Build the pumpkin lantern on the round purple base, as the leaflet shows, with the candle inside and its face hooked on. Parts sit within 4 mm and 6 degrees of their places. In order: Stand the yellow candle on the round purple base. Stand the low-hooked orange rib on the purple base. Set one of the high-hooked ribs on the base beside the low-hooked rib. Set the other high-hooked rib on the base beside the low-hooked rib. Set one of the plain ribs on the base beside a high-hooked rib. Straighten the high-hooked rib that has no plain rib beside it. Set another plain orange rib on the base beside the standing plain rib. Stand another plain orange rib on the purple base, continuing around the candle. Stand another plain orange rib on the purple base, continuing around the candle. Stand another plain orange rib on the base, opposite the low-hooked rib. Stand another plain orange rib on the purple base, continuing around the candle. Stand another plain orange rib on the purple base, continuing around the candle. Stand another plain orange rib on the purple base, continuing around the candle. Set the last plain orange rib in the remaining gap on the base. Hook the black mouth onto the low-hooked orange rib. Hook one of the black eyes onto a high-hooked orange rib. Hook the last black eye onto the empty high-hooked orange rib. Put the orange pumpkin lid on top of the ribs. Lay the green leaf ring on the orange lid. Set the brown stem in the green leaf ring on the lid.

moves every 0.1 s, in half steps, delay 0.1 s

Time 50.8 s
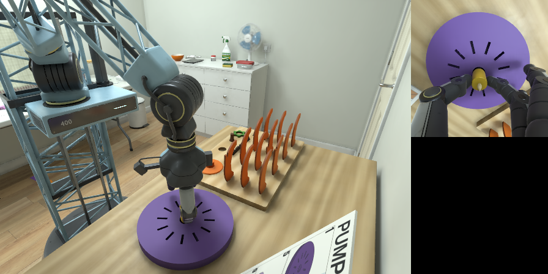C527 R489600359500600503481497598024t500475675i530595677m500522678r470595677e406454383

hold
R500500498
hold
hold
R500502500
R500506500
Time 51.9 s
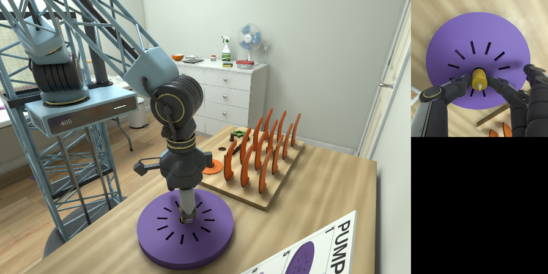C527 R489601358500600503481497598024t500475675i530595677m500522678r470595677e407455382

hold
hold
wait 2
R500494500
R500488500
hold
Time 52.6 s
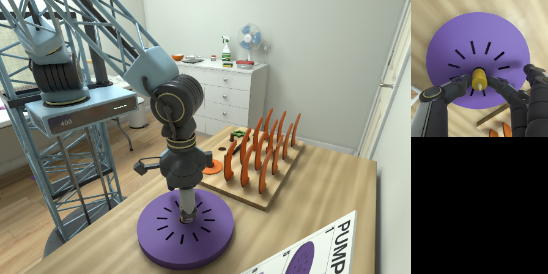C527 R489600358500600503481497598024t500475675i530595677m500522678r470595677e406454383

hold
R500500500
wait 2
R498500500
R496498498
R494500498
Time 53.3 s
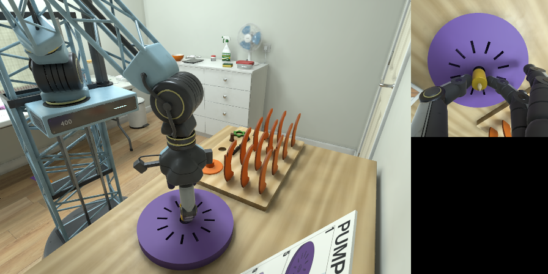C527 R489600358500600503481497598024t500475675i530595677m500522678r470595677e406454383

R496504500
R498510500
R500512500
R500512500
R500510500
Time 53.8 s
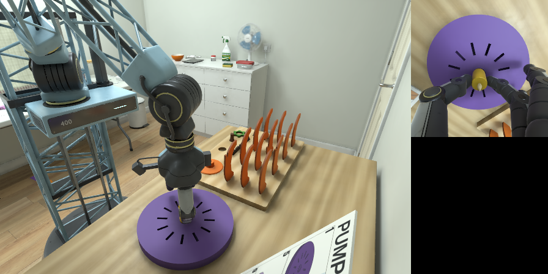C527 R488602358500600503481497598024t500475675i530595677m500522678r470595677e406455382

R500510500
R500510500
R500510500
R500510500
R500508500
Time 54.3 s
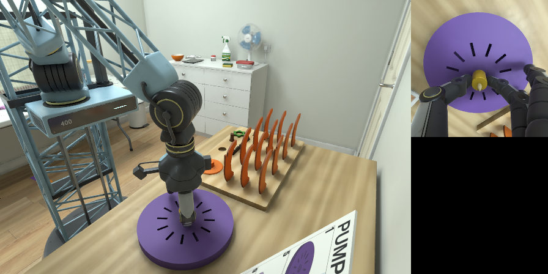C527 R488604358500600503481497598024t500475675i530595677m500522678r470595677e407456381

hold
R500500500
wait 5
Rt500506498m500492498
Rt500501500m500499500
Rt500499500m500501500
Rt500499500
Rt500499500
Rt500499500m500501500
Rt500496500m500504500
Rt500496500
Ri500505497m500503500r500505497
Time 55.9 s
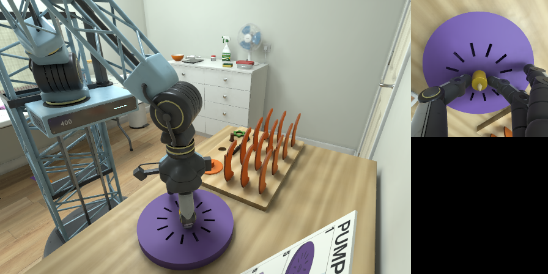C527 R488605358500600503481497598032t500471676i530595677m500526678r470595677e408456381

Rt500499500i500517491m500502500r500517491
R498492500i500520488r500520488
R498480500i500516490r500516490
R500458502i500514490r500514490
R504434502502498502500i500510492r500510492
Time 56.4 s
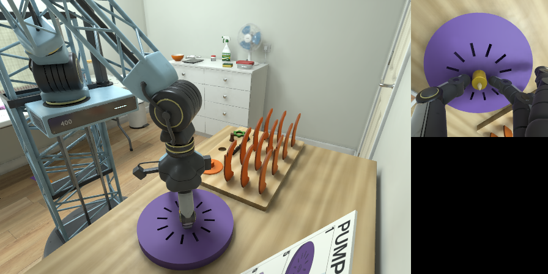C527 R488602358500600503481497598036t500469676i530615665m500529678r470615665e406454383

R513414513502496500500i500507494r500507494
R526406528502492500500
R545414549500486498500i500502498r500502498
R564436568502480498500
R573458581504476498500
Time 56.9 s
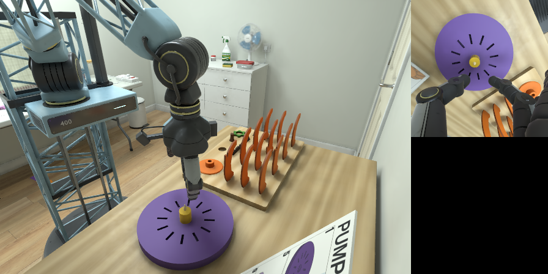C527 R495581365501600503474497596036t500469676i530624657m500529678r470624657e404446391

R579472585504474498500
R581476587502474496500
R579478587504476496500
R579476587504476496500
R579478585504474498500
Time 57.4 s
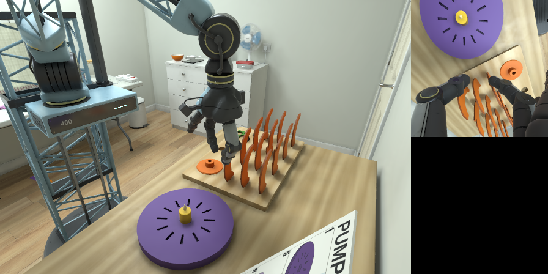C527 R514574387502600507453495588036t500469676i530624657m500529678r470624657e415448394

R581476587504474498500
R581476587504476496500
R579478585504476496500
R579478587504474496500
R581478587504474498500
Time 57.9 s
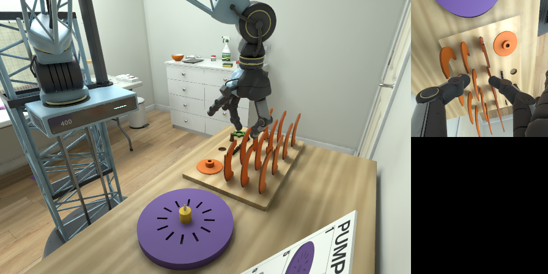C527 R535568409502599510434493575036t500469676i530624657m500529678r470624657e429454398

R581476587504476498500
R579482585504476498500
R575492581504476498500
R564514568504480498500
R547542551502486498500
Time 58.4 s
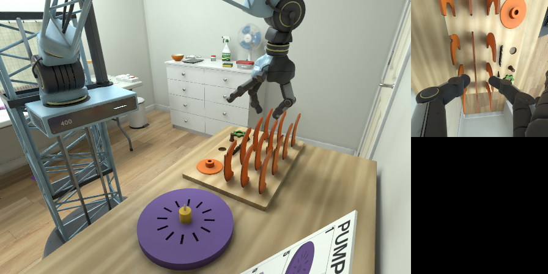C527 R554564431499599514420491559036t500469676i530624657m500529678r470624657e447464404

R526556530500492498500
R511548513500496498500
R502530502
hold
hold
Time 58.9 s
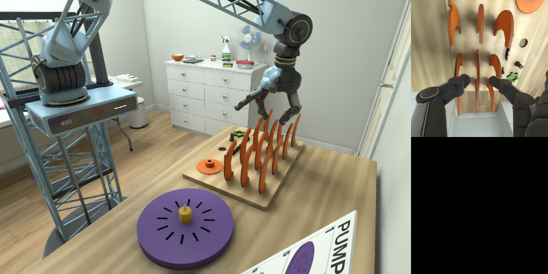C527 R560574436499599515417491554036t500469676i530624657m500529678r470624657e452470405

hold
hold
Rt500501500m500498500
Rt500505500m500495500
Rt500508500m500492500
Rt500509500m500495500
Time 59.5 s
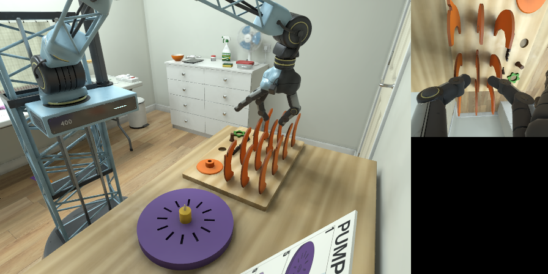C527 R559574436499599515417491554029t500473676i530624657m500524678r470624657e452470405

Rt500504500m500495500
Rt500504500m500496500
Rt500502499i500499501m500495498r500499501
Rt500501500i500501500m500499500r500501500
Rt500501500m500498500
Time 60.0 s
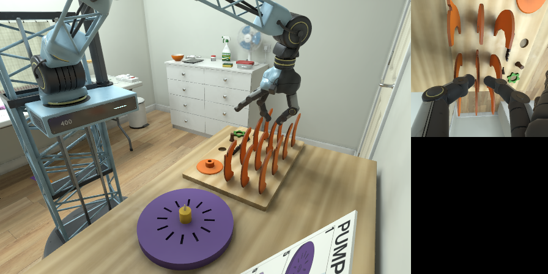C527 R559574436499599515417491554016t500479675i530625657m500518677r470625657e452470405

Rt500505499i500496503m500493498r500496503
Rt500499500i500499500m500501500r500499500
Rt500503499i500501499m500495498r500501499
R500502500t500499501i500503497m500503502r500503497
R498510502
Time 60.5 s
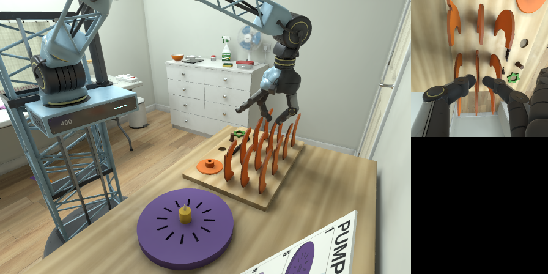C527 R560574436499599515417491554011t500481675i530619662m500515677r470619662e452470405

R498522502i500505496r500505496
R498538502i500505496r500505496
R500546500m500501500
R500544500i500504496r500504496
R500532500
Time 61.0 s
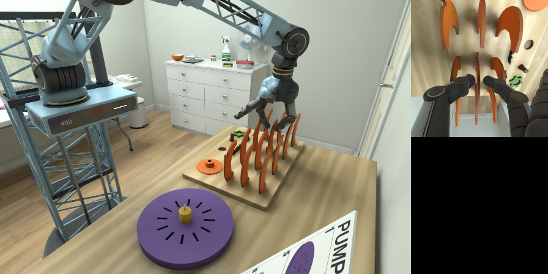C527 R559583436499599515417491554015t500480676i530623659m500518678r470623659e454473404

R498516502
hold
hold
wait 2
Rt500504500m500496500
Rt500505500m500495500
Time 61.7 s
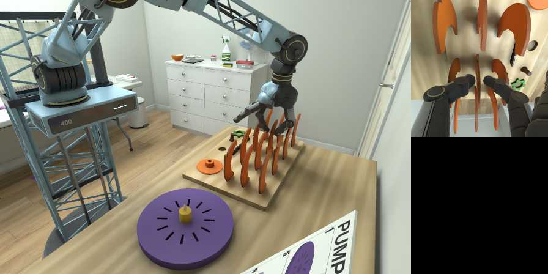C527 R559585437499599515417491554015t500480676i530624657m500518678r470624657e455474404

Rt500505500m500495500
Rt500505500m500494500
Rt500505500m500494500
Rt500505500m500494500
R500494500t500503498i500500501m500495497r500500501
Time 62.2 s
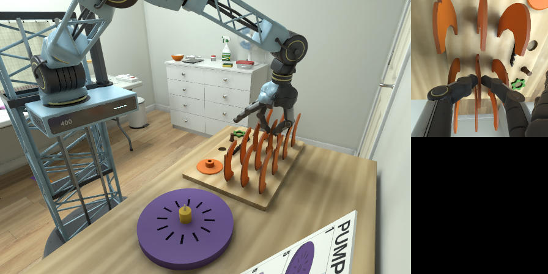C527 R559585437499599515417491554002t500486676i530624657m500511679r470624657e455474404

R500484500t500508496i500495505m500486493r500495505
R500468500t500513493i500493506m500478488r500493506
R500450500t500514493i500491508m500478488r500491508e486484499
R500430498t500514494i500492506m500477489r500492506
R498410498t500514494i500492506r500492506
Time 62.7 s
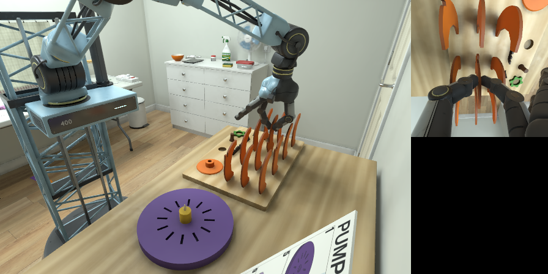C527 R559578437500599515417492554000t500487675i530617664m500510678r470617664e452471404

R492394493500504500500i500492506r500492506
R481388485500510500500i500492505r500492505
R462398471500520500500
R443416456500528500500
R425440445500536500500i500496502r500496502
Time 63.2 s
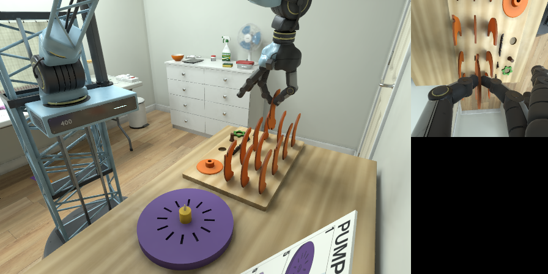C527 R554553433502599514422492562000t500487675i530605671m500509678r470605671e439456406

R418466437500540502500i500494503r500494503
R414486434502544502500
R414496434502544502500i500495502r500495502
R410498432500544500500i500496502r500496502
R412498434500544500500i500496502r500496502
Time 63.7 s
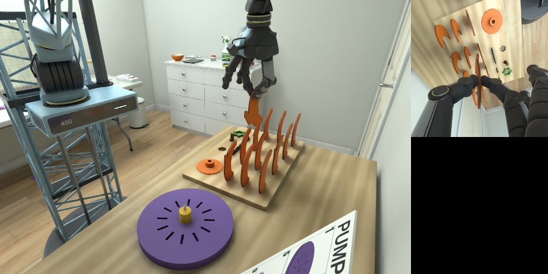C527 R533546417507599513450492586000t500487675i530598675m500509678r470598675e416441407

R412500434500544502500
R414500434500544502500
R412500434500542502500
R412500434500542500500
R412500434500544500500
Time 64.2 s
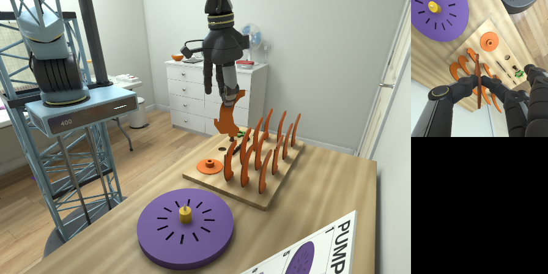C527 R511546400511599510486492599000t500487675i530596676m500509678r470596676e398430414

R414500436500544502500
R412500436500544502500
R414500434500544502500
R414506434500544500500
R416518436500542500500
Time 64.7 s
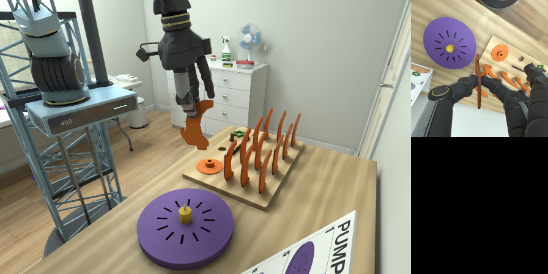C527 R489546383514599505525492596000t500487675i530596676m500509678r470596676e386424424

R422538443500538502500
R433558450500534502500
R452576463500526500500
R467588476500516500500
R481592487500508500500
